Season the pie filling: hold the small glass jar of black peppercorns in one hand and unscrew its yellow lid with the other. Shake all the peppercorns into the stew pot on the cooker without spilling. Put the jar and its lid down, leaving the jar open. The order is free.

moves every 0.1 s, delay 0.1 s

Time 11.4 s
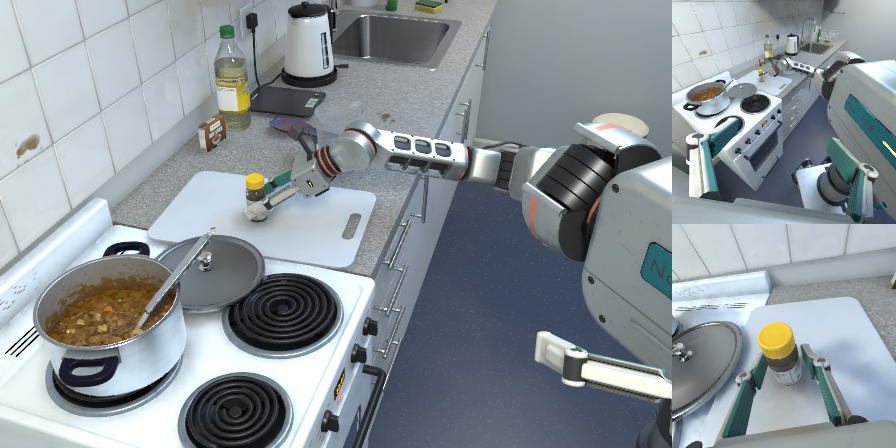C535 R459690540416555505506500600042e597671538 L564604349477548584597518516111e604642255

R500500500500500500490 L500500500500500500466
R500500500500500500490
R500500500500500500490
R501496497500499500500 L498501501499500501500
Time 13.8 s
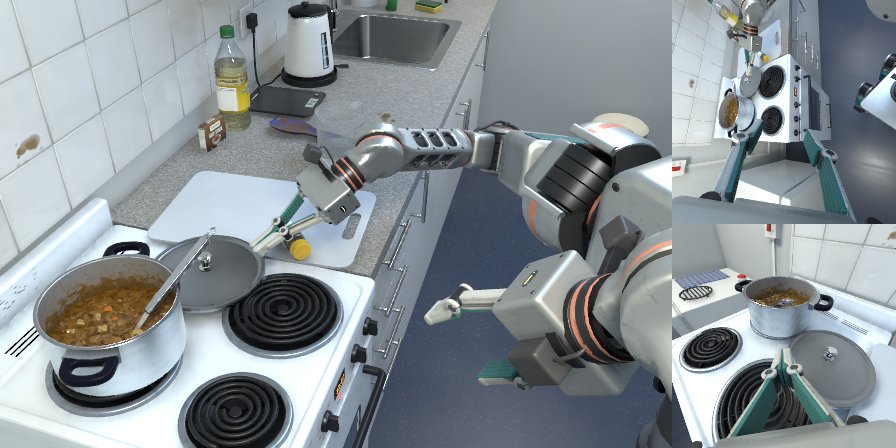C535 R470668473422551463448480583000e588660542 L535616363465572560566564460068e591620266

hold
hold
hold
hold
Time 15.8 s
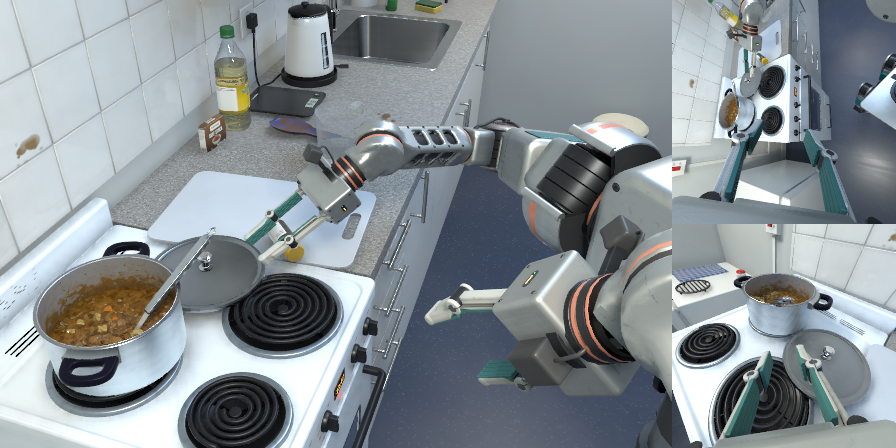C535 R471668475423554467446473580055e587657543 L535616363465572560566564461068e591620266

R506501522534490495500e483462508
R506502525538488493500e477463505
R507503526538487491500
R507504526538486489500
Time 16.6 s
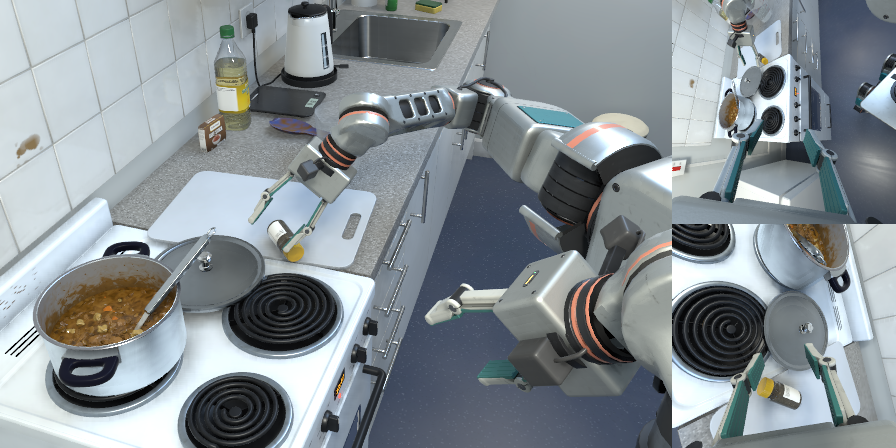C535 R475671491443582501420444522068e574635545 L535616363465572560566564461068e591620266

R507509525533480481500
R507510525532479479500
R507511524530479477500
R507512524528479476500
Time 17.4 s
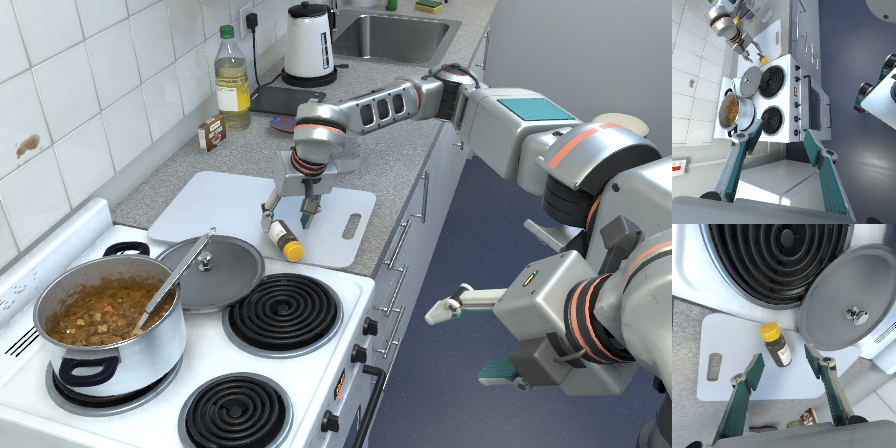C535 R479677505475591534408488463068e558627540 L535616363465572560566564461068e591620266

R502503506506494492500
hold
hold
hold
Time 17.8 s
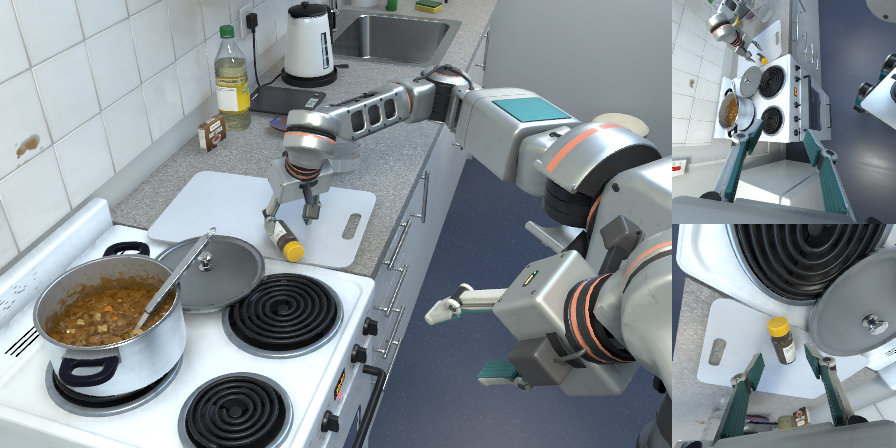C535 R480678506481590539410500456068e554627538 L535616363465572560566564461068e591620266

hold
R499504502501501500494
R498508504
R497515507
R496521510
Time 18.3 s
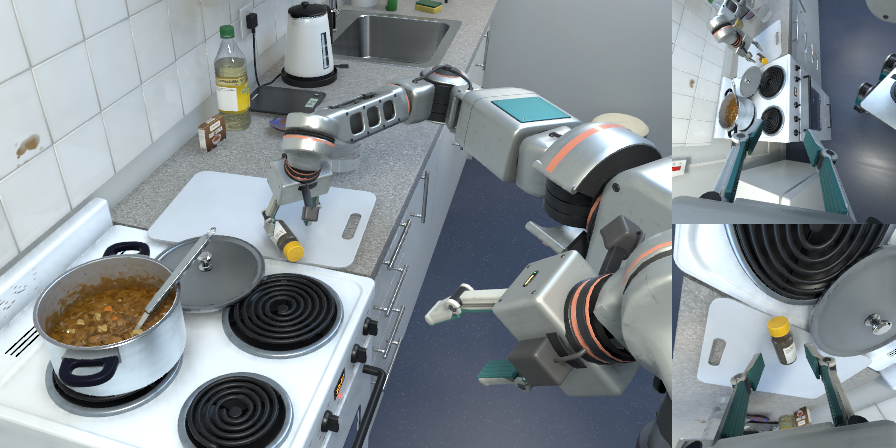C535 R480680507481590540410500457062e554628538 L535616363465572560566564461068e591620266

R495526512
R494528513
R494527513
R495524511500499501500
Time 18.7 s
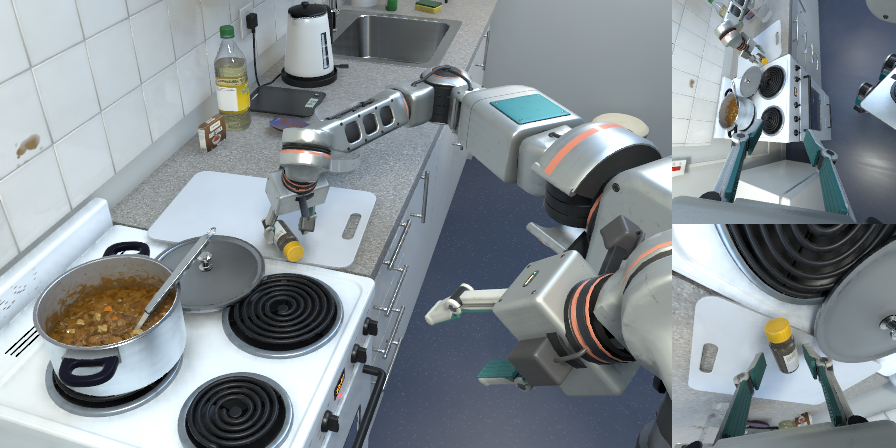C535 R478689511481590540410501457062e555628539 L535616363465572560566564461068e591620266

R497518509
R498513506
R498507503500500500500
R499504501
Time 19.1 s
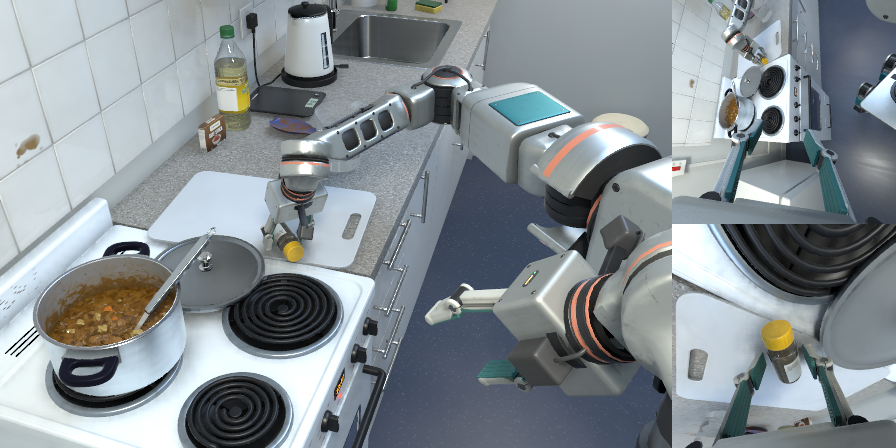C535 R477694514481590540410500456062e556628539 L535616363465572560566564461068e591620266

hold
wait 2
R500500500500500500460
R500500500500500500460
R500500500500500500460
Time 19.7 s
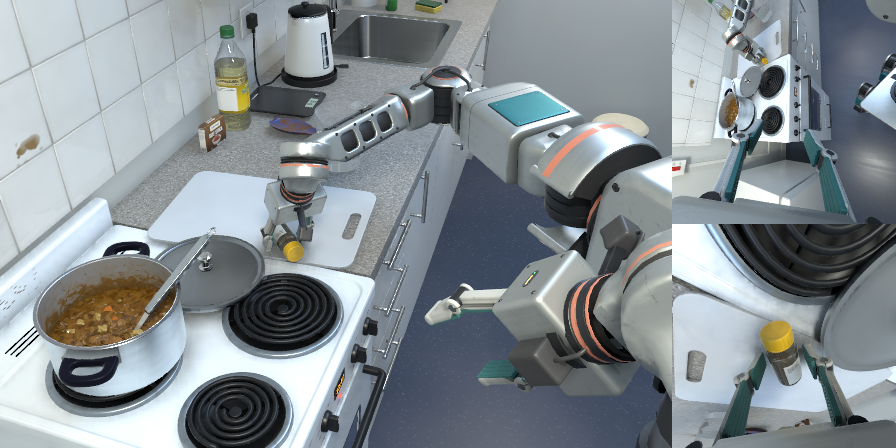C535 R477694514481590540410500456062e556628539 L535616363465572560566564461068e591620266

hold
R500500500500500500460
R500500500500500500490
R500498500500500500490
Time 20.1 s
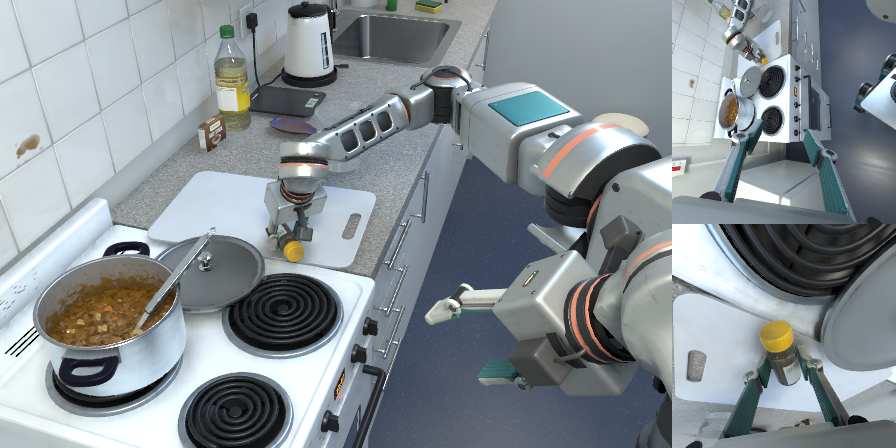C535 R477694514481590540410500456042e556628539 L535616363465572560566564461068e591620266

R501490498499500500490 L498500501499501501500
R502479494498500500500 L496500502498502502500
R505461485495500500500e502500502 L493501503496503503500
R508447473491500500500 L490501504494504504500
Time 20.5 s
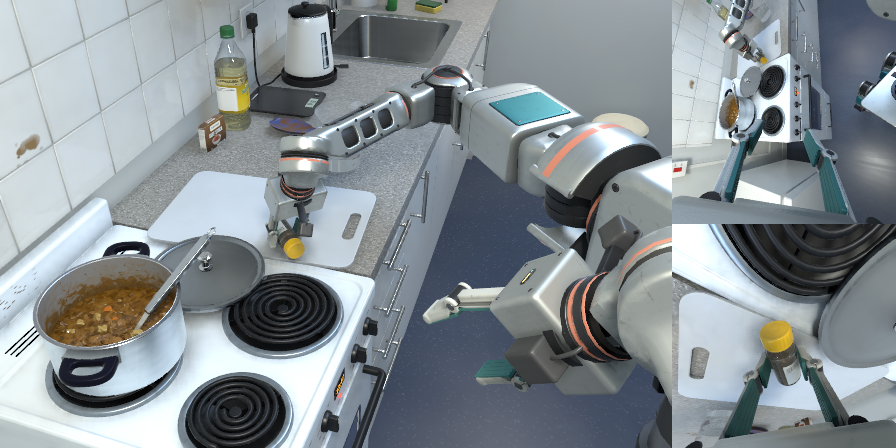C535 R477689512481590538410499456042e556628539 L534616364465573559564565458068e590620267

R512443457486500500500 L486502506491505506500
R515447443482500500500 L483502508489507507500
R517459431479500499500 L479503510487509509500
R518469424477500499500 L476504511486510509500
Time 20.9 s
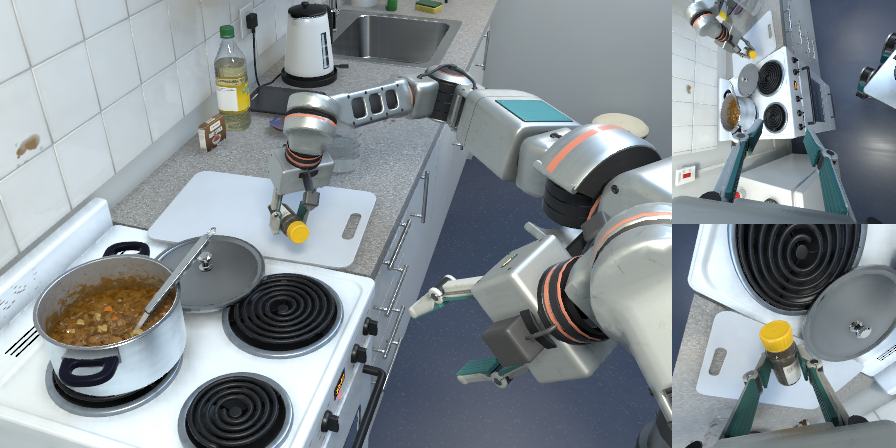C535 R481672497480595522410491457042e555627539 L529617366464576554556564447068e588614271

R517479419475500499500 L474505512485511510500
R515484416474500500500 L473506513484511510500
R513488414473500500500 L473506513483512510500
R510489412472500500500 L473507512483512510500
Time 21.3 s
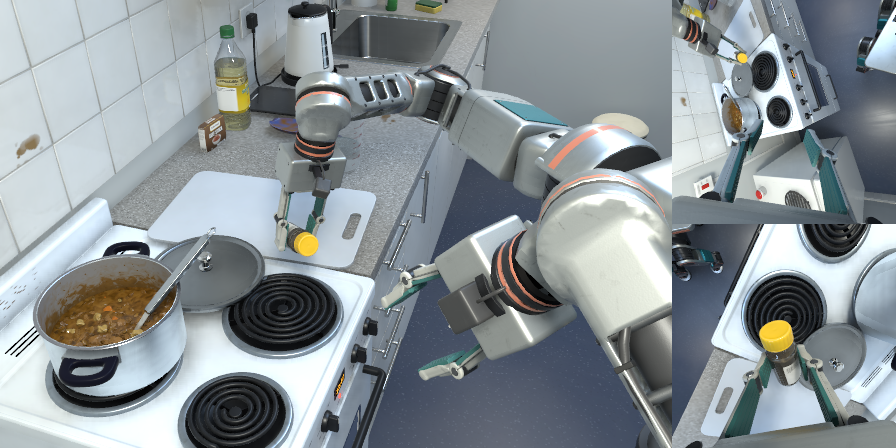C535 R486666471480598496410480461042e550627536 L521619370462581545542558430068e584607278

R508490412471500499500e487497492 L473508512483513509500
R506491411471500499500e486497491 L473509512483513509500
R505491411471500499500 L474510512482513508500
R504492411471500499500 L474513511482513507500
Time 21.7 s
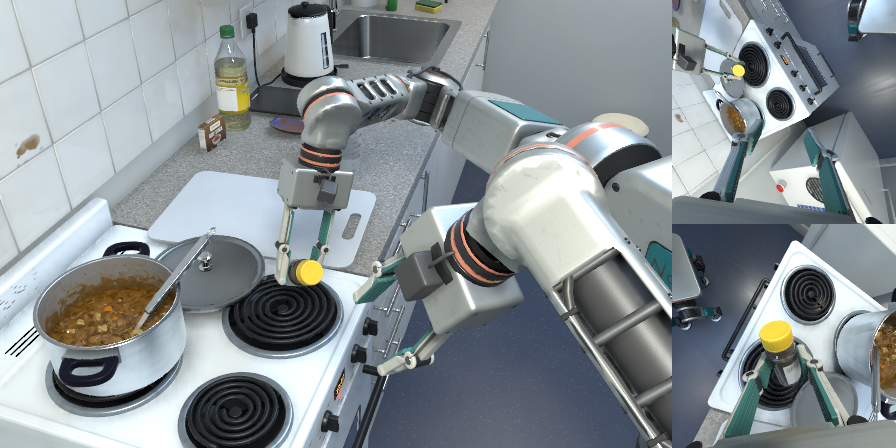C535 R487663443480593468410470468042e544626532 L512621374460585535525547415068e581600287

R502492412470501500500 L475514510482513507500
R501492412470501500500 L476515509483513506500
R501491412470501500500 L480515508485512506500
R501491413471500500500 L483515507486511505500
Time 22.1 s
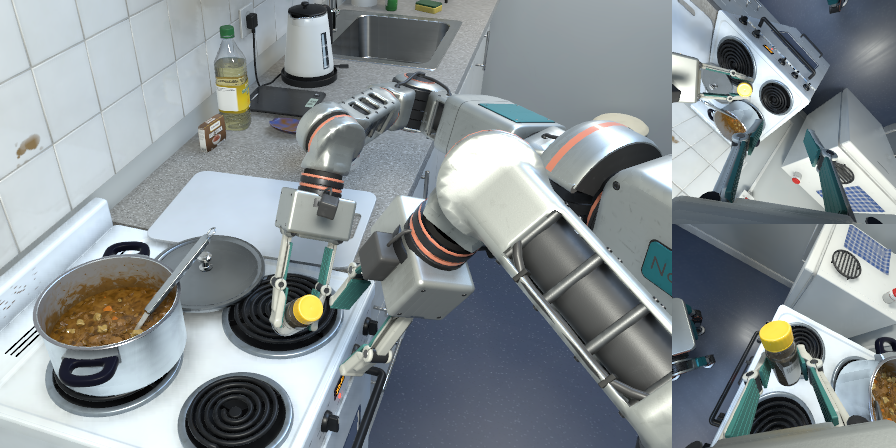C535 R487661416480579442410462480042e537628527 L504626377459588524509531405068e579595297

R500492417472500500500e477501479 L485514505488510504500e493500520
R500493424474500499500 L487513504489508503500e494501518
R500493439479500500500 L491512504491507502500e495501515
R500495455484500500500 L493510503492506502500
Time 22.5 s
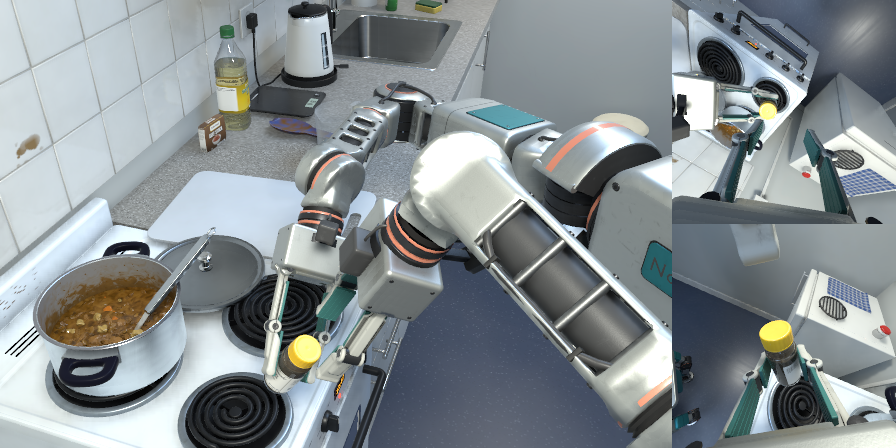C535 R487659391480560423410458491042e530629520 L500631379457589517499519402068e577595303

R500497473490500500500 L496508502
L497506501496503501500
hold
hold
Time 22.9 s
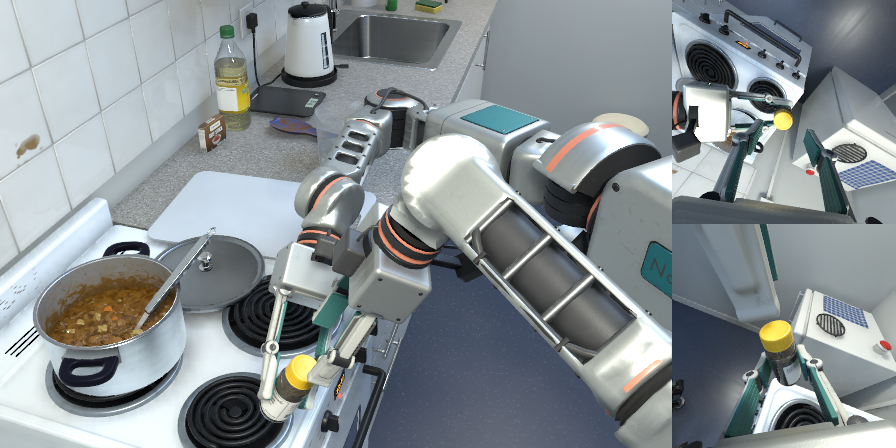C535 R487658384480553418410457494042e527630518 L499633379457589514494513401068e576595305

hold
hold
hold
hold
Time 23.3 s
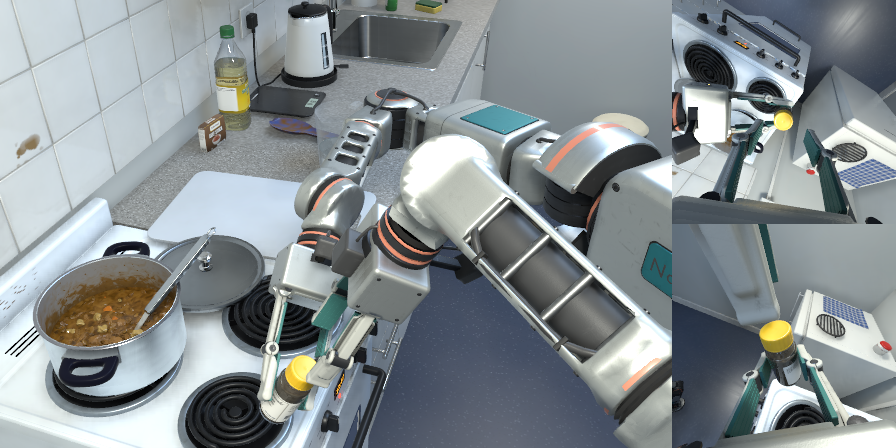C535 R487658384480553418410457494042e527630518 L499633379457589514494513401068e576595305

hold
L498504501
L496510502
L492518503
L489524504
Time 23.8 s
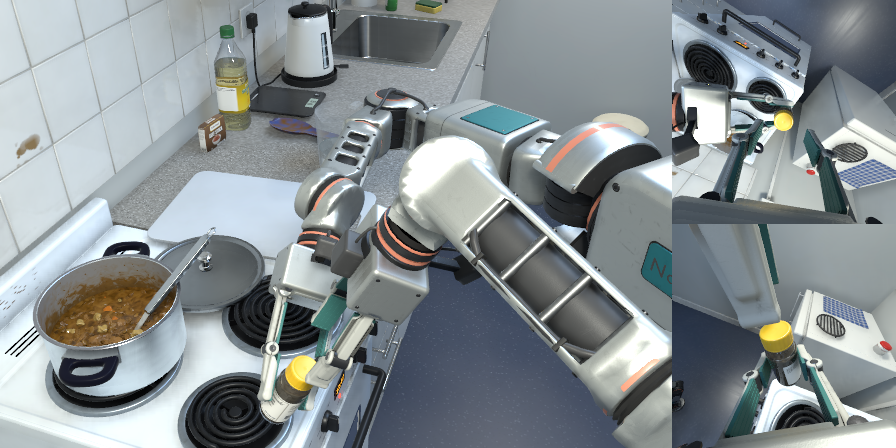C535 R487658384480553418410457494042e527630518 L498634380457589514494513401068e576596305

L488526504
L489524504
L492518503
L495512502
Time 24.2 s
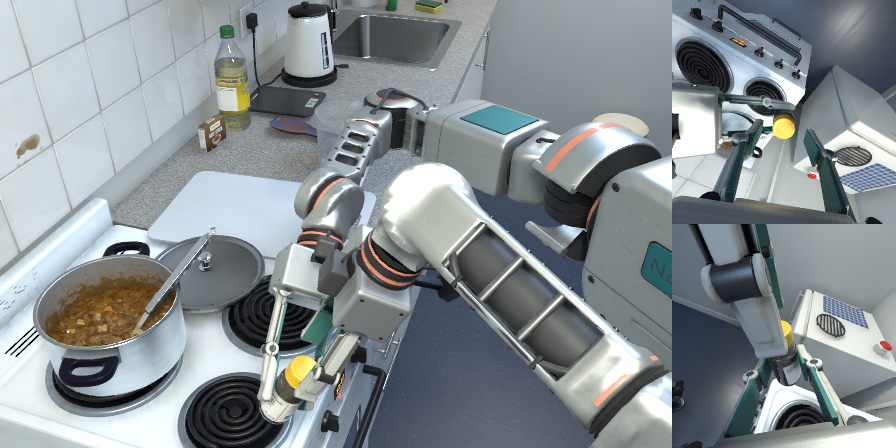C535 R487658384480553418410457494042e527630518 L495642381457589514494513401068e574601307

L497507501
hold
hold
hold
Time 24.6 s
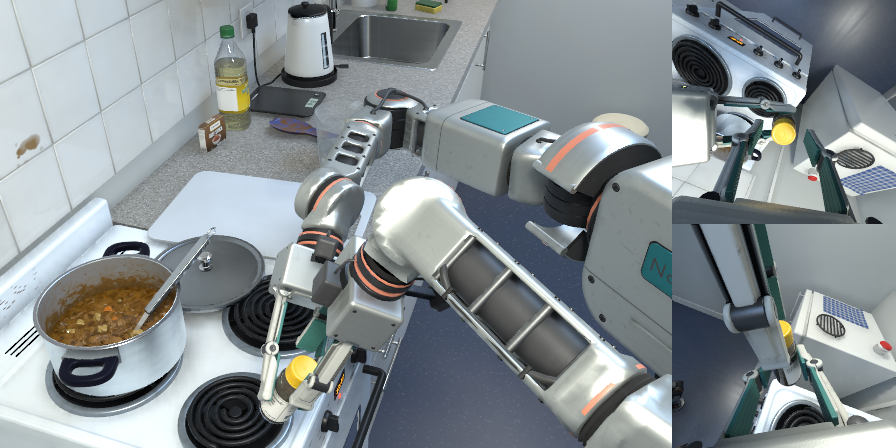C535 R487658384480553418410457494042e527630518 L493645381457589514494513401068e573602307

hold
L500500500500500500460
L500500500500500500460
L500500500500500500460
L500500500500500500460
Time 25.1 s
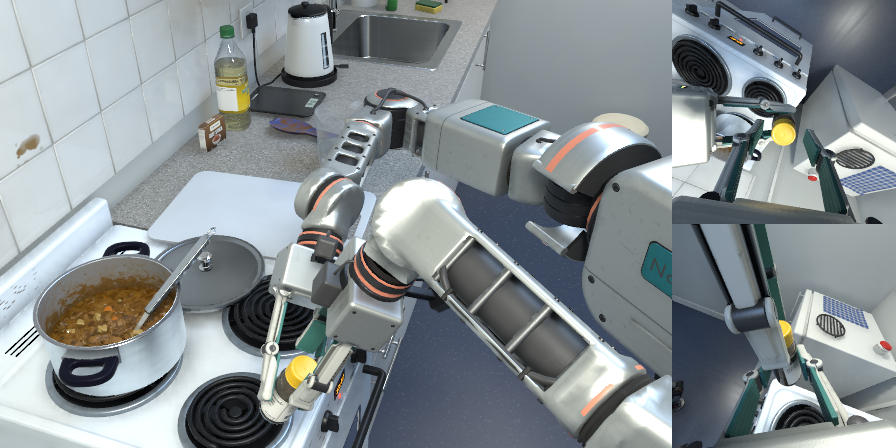C535 R487658384480553418410457494042e527630518 L493645381457589514494513401048e573602307

L500500500500500500462
hold
L500500500502496500500
L500500500505489499500
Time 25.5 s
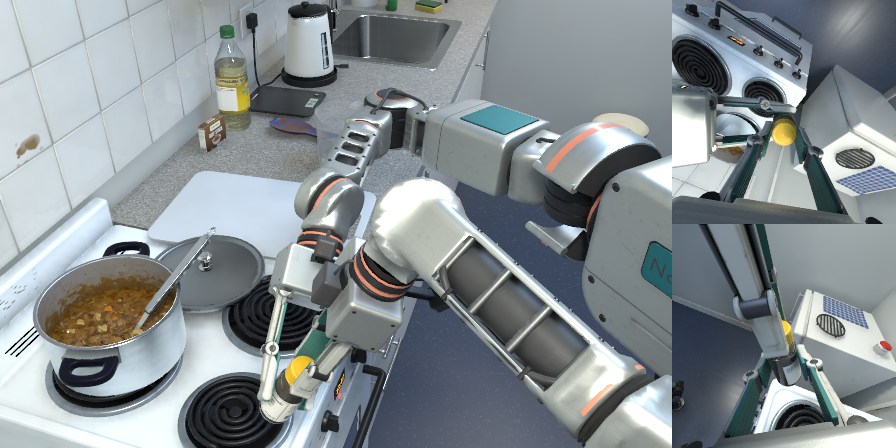C535 R487658384480553418410457494042e527630518 L493645381457589514494513401037e573602307

L500499500510479497500
L500499500515468495500
L500500500521457493500e496512501
R500499500499502500500 L500500500526447492500
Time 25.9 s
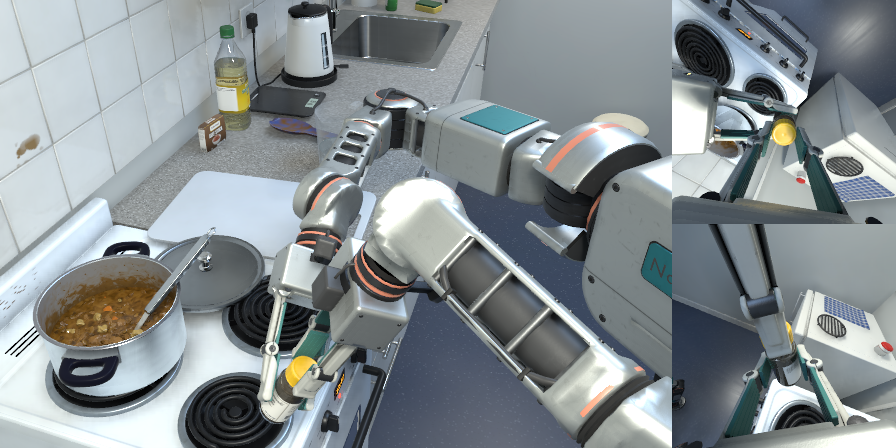C535 R487658384481553418410457493042e527630518 L494645381457589514517523404037e573603307

L500500500530439491500
R500500500 L500500500531436491500
L500500500532434490500e495518502
L500500500532434490500
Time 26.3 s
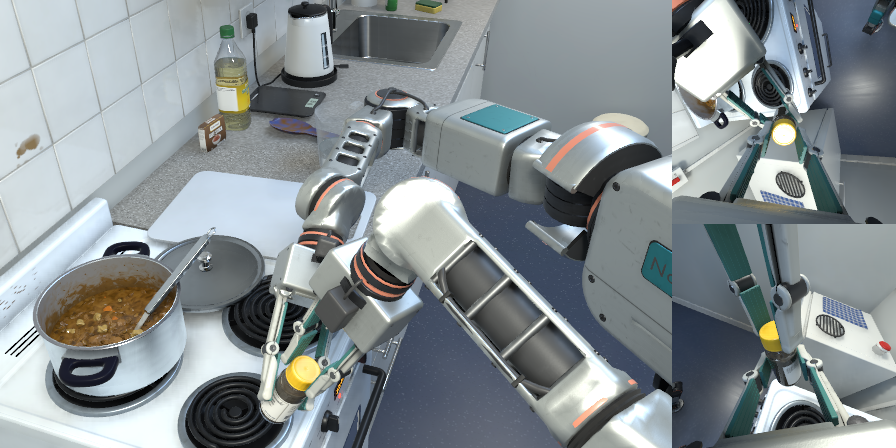C535 R487658384479552417410457495042e528630518 L494644381457589514572543446037e571608308

L500500500532434490500
L500499500531434490500
L500499500531433490500
L500500501531433490500e498511503
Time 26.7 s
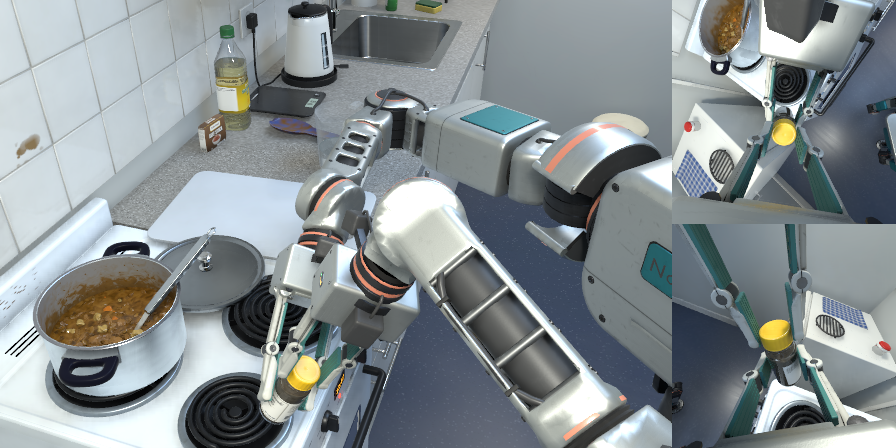C535 R487658384479552417410457495042e528631518 L494644381458589515590541513037e570612308

L500500500531433490500e499504502
R500500500501500500500 L500500500531434491500e500501500
L500499499531433491500e500500500
L500500500532433490500e500499500
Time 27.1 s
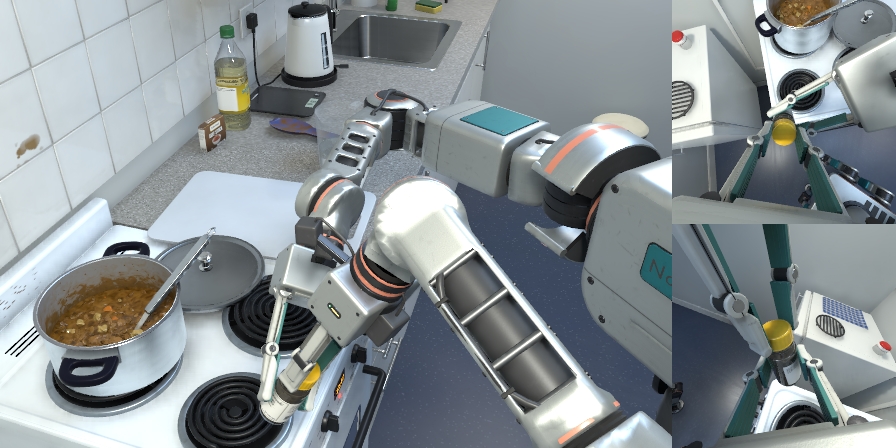C535 R487658384480552417410457495042e528630518 L494644381457589515550510586037e570615309

L500500500532433490500
L499500500532433490500e499499502
L500500500531434490500e500497501
L500499500531434490500
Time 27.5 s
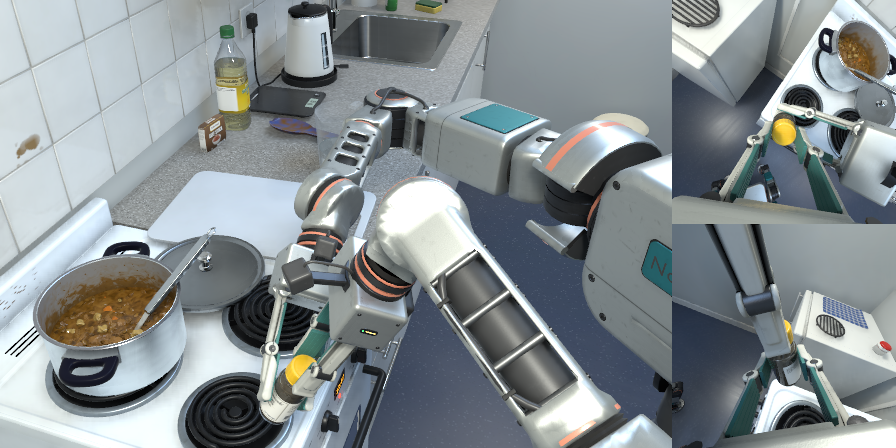C535 R487658384480553417410457495042e527631518 L494644381457589515479474594037e570615309

L500499499532434490500e499497501
L500499499532433489500e500498501
L501498499532433489500e501496500
L501497499532434489500e500497501
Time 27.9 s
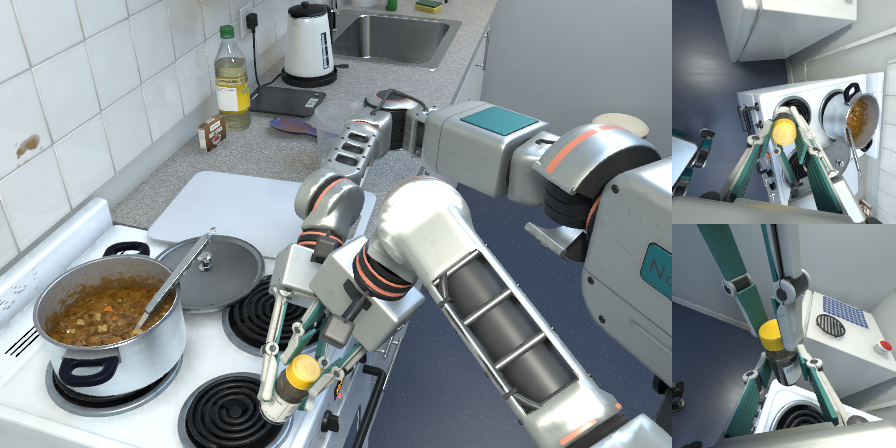C535 R487658384480553418410457495042e527631518 L494644381457589515422455544037e570615309

L501497500529439490500e501494500
L501499500525449492500e501494499
L501499500517464494500
L501499500510480497500
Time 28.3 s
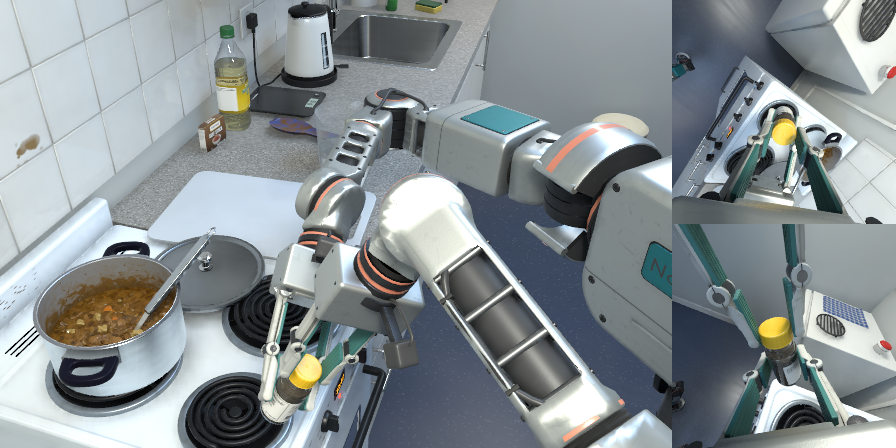C535 R487658384480553418410457495042e527631518 L494643381457589514411460480037e570614309

L501500500
hold
hold
hold
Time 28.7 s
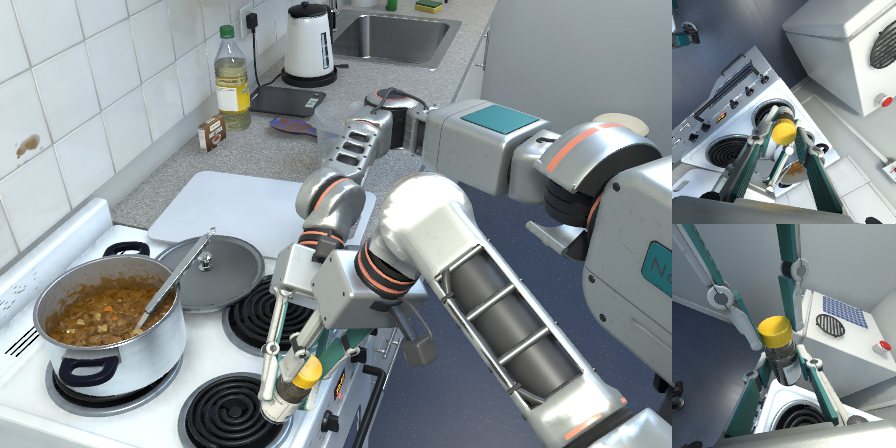C535 R487658384479553418410457495042e527630518 L494643381457589514415465461037e570613308

L502497500501498500500
L504493499501497499500
L507486498502496499500
L510480497502496499500
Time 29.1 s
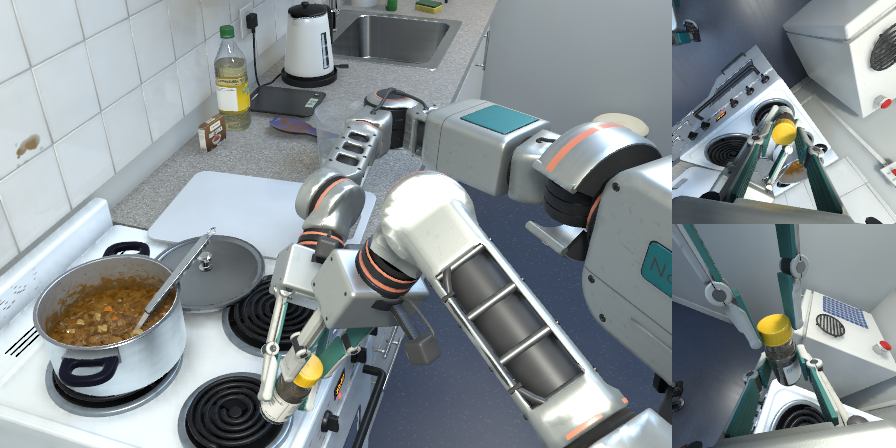C535 R487658384479553418410457495042e527630518 L495642381457589514416465459037e570613308

L511477497
R500499502 L511477497501498500500
R502498510 L509481497
R502496522499501498500 L506486497500500500500
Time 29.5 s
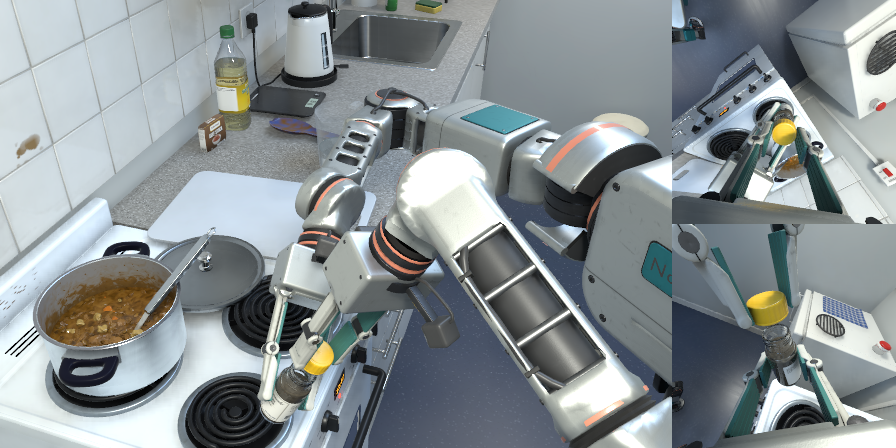C535 R487658385479553418410457495042e528630518 L498635380457589514417466456037e572608307

R495489538497503494500 L504492498498504500500
R484481548494506488500 L502496499495510501500
R465473542491510481500 L500498498491519502500
R450468529489513476500 L499499497487527504500
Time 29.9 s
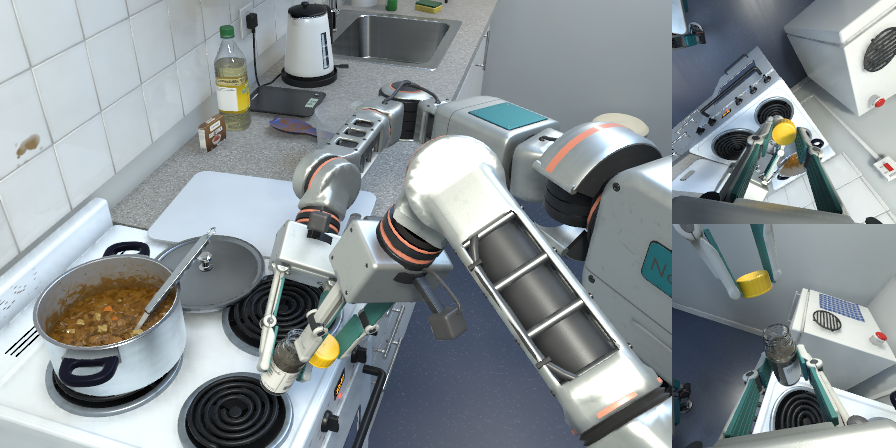C535 R483653398480551416406467502042e536629526 L499633379457589514414464465037e572606306

R436467517488514474500 L498499496484533505500
R428469515489513476500 L498499495482536506500
R424476523491510481500 L498499496482538506500
R424484532493507486500 L498498496482538506500
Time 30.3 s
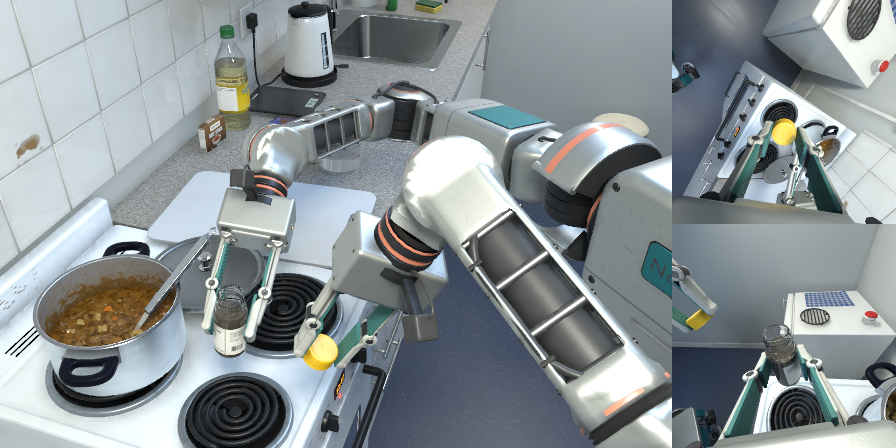C535 R462644404482546413402494517042e531630521 L499632378457589514411456506037e574603305

R428494539494508485500e482499480 L498499496482539506500
R433502540494510480500 L498498495481539506500
R443507537493512475500 L499498496481539506500
R452508532493513472500 L499498496481538506500
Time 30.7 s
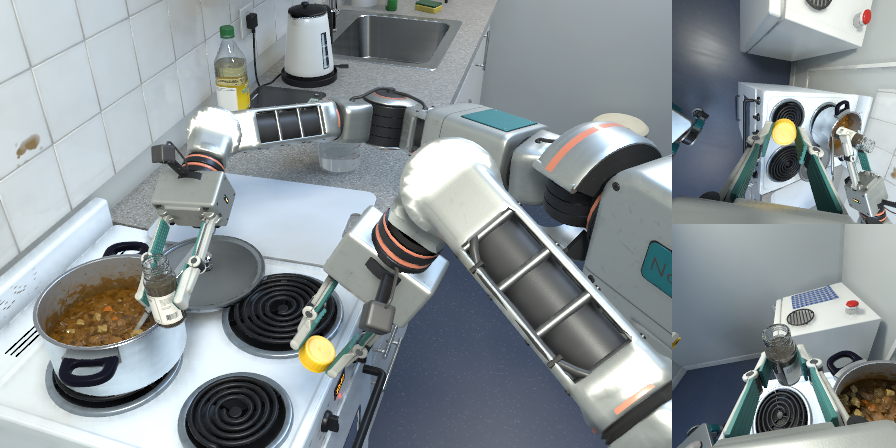C535 R440643416483543411405516526042e524630514 L498632377457589514426456551037e575599303

R462509526493514472500 L499499496482538506500
R469509521494513473500 L498499495482538506500
R478507515495511478500 L498498495482539506500e503495497
R485505510496508484500 L499498496481539506500e503495498
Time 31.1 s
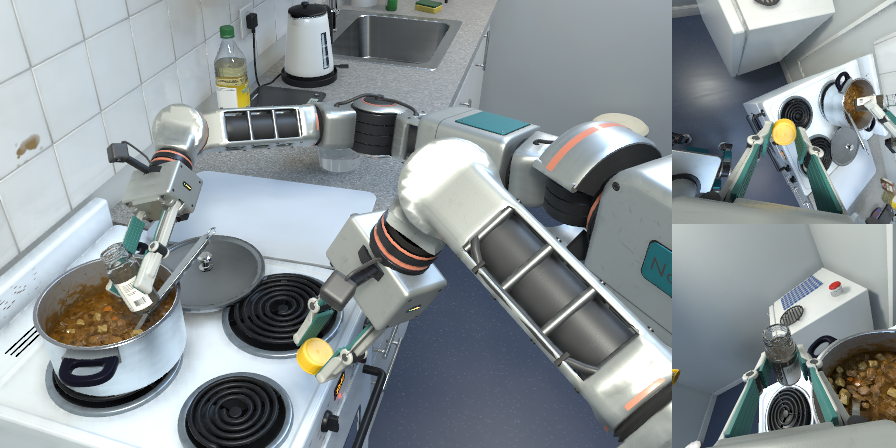C535 R429646424484541410418545536042e520630508 L498631375457589515458466584037e576597303

R492503506498505491500 L499498496481539506500
L499498496481538506500
L499498496483536506500
L499499497485532505500
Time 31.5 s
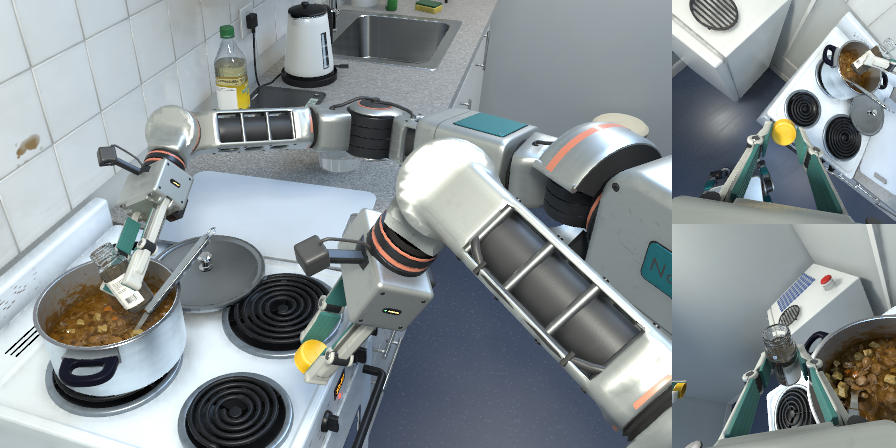C535 R427646425483541410424552538042e519630507 L497631374457589514494482598037e577595302

L499499497488525504500
L499499498491518503500
L500500499495511502500
L500500499
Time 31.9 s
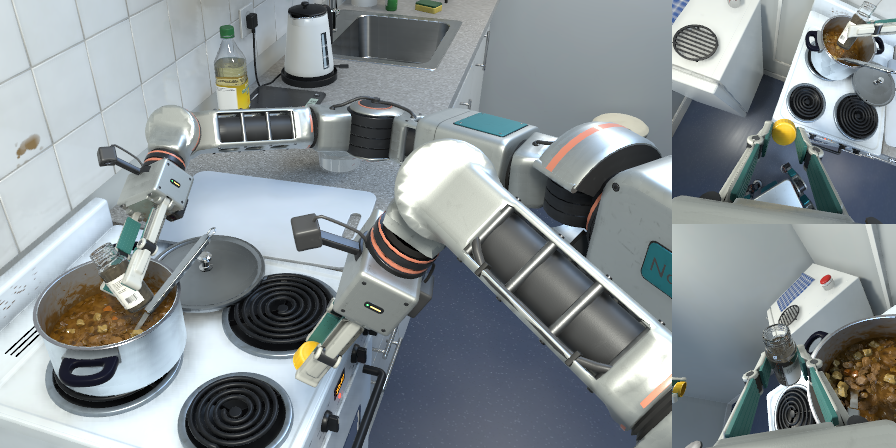C535 R427647425483541410424552538042e519630507 L497630373457589514522495597037e578593302

hold
hold
hold
R500501500498502495500
R500503499496504490500
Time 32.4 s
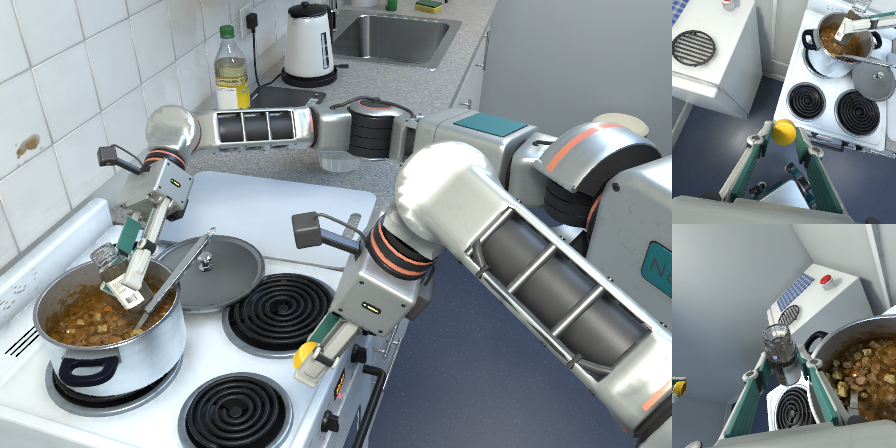C535 R427647425483541410424552538042e519630507 L497631373457589515525496597037e578593301

R501507499494508481500
R502509499492511475500
R502510499491513470500
R502509499490513467500
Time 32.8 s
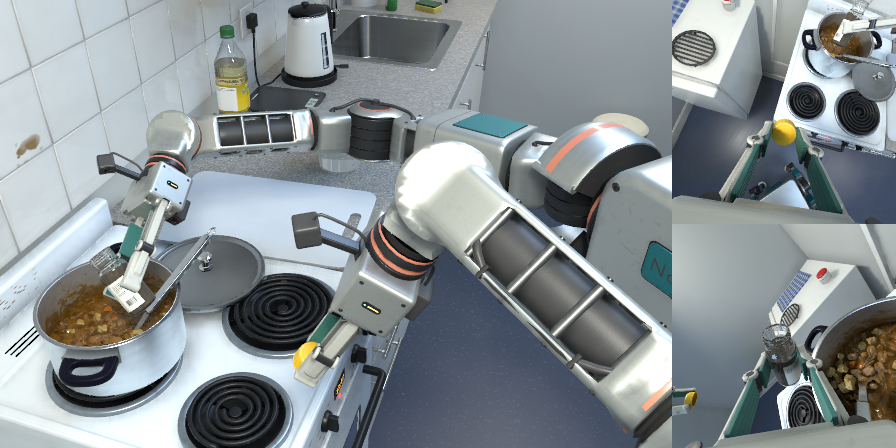C535 R428649425483538409440569540042e520632508 L497631373457589515525496597037e578593301

R502509499489513466500
R501507499489513465500
R500504499488513465500
R499501499488512465500
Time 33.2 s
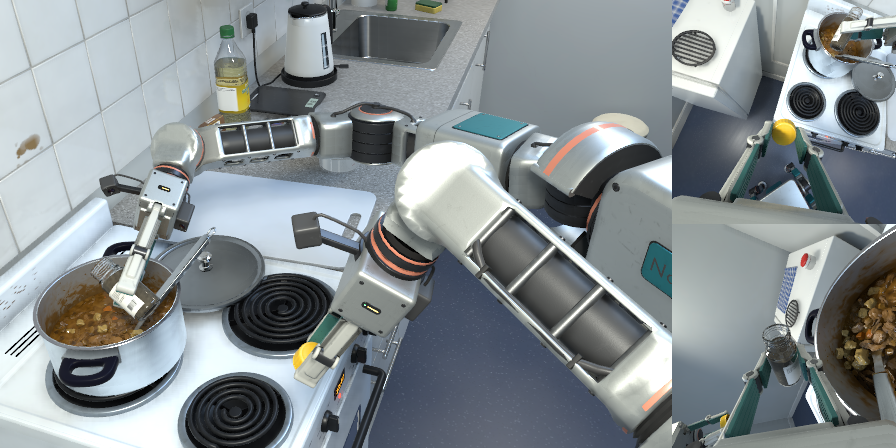C535 R428651425483534407471588538042e520633508 L497631373457589515525496597037e578593301

R497498499487512466500
R495495500487511466500
R494492500486510465500
R493489501486509465500e497498495
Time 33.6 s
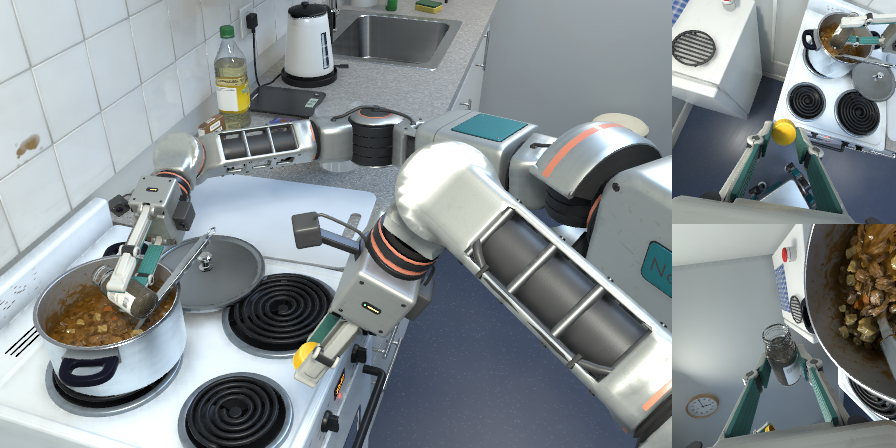C535 R427651424482527405511596526042e520635509 L497631373457589515525496597037e578593301

R492487501486508465500
R490485503486508465500
R489483505485507465500
R487481507485506465500
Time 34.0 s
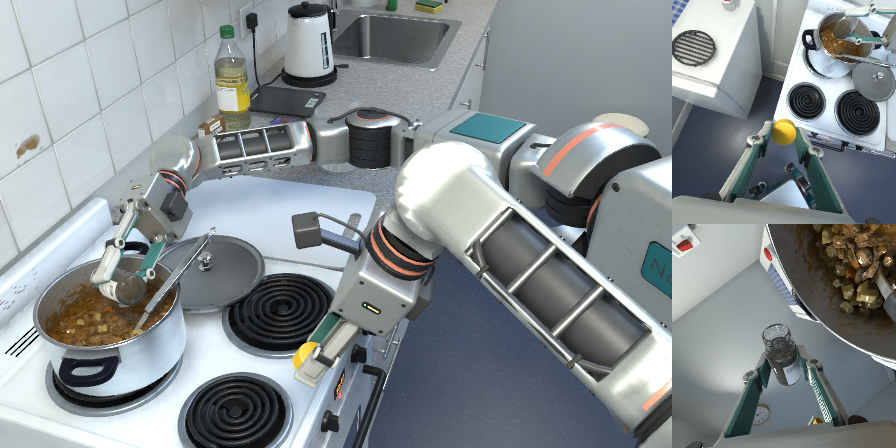C535 R425648425482519403549587508042e519634506 L497631373457589515525496597037e578593301

R485480508485505465500
R484480509485504465500
R482482510485503464500
R482484510485503465500
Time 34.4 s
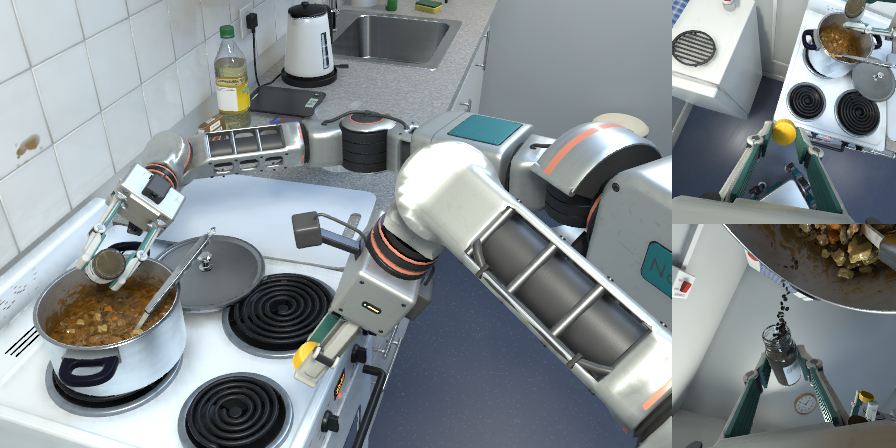C535 R420642427482509402578562491042e516634502 L497631373457589515525496597037e578593301

R483486509487502469500
R486486507490502475500
R492472500493501484500
R497462495
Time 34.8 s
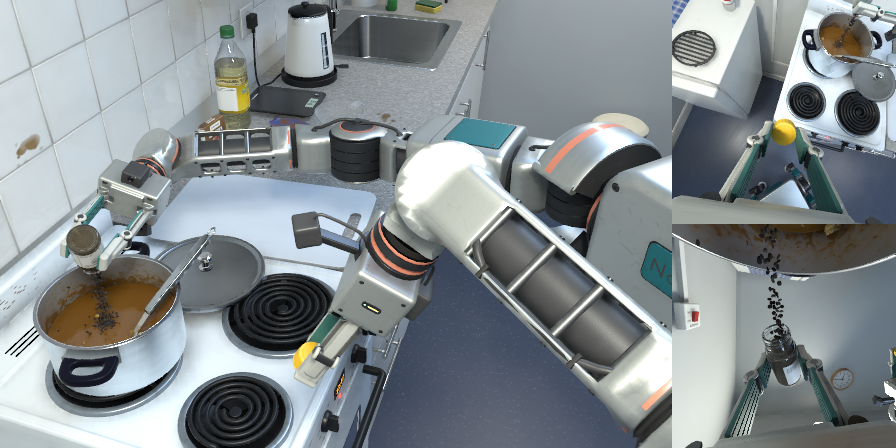C535 R415636431481501402595526482042e511633492 L497631373457589515525496597037e578593301

R500482497499500497500
R500510503500500499500
R499507502
R500488497
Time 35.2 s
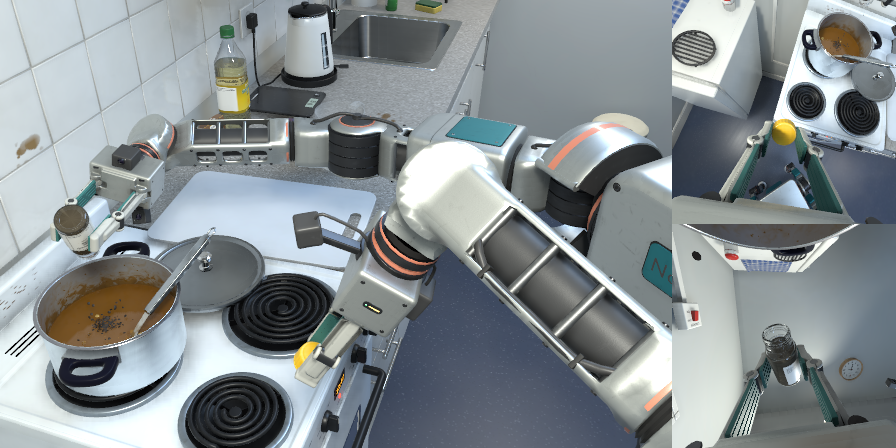C535 R414630430481500402596521481041e511631492 L497630373457589515525496597037e578593301

R500491498
R501515504
R499528508
R497524506
